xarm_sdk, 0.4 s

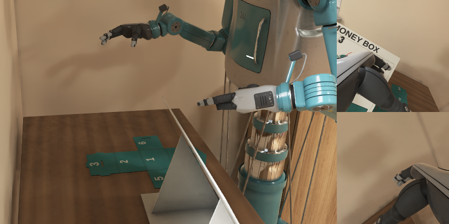R 485 -233 253, 68 68 -29, 71 -71 -1, 96, tips 15 -12 123, 21 106 124, 4 103 126. L 373 330 262, 27 -91 -31, -95 -31 8, 72, tips 15 12 123, 15 -106 124, 6 -44 74. Base. Camera 830 1206 633, -32 -86 -39, -94 33 5
right.set_servo_cartesian([484.6, -232.9, 253.2, -178.0, -73.2, 43.0])
right.set_gripper_position(850)
right.move_thumb(15.1, -12.0, 123.1)
right.move_index(20.7, 105.6, 124.2)
right.move_middle(4.1, 102.7, 125.7)
left.set_servo_cartesian([373.3, 330.3, 262.5, 166.4, -71.2, -59.0])
left.set_gripper_position(636)
left.move_thumb(15.2, 12.3, 123.0)
left.move_index(15.5, -105.5, 123.8)
left.move_middle(6.1, -43.6, 74.3)
base.move(0.0, 0.0, 0.0)

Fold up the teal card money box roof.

right.set_gripper_position(631)
right.move_thumb(15.0, -12.0, 123.1)
right.move_index(15.7, 105.6, 124.2)
right.move_middle(6.5, 43.3, 77.9)
left.move_thumb(15.1, 11.9, 123.1)
left.move_index(15.7, -105.6, 124.2)
left.move_middle(6.2, -43.8, 73.9)
base.move(0.0, 0.1, 0.0)
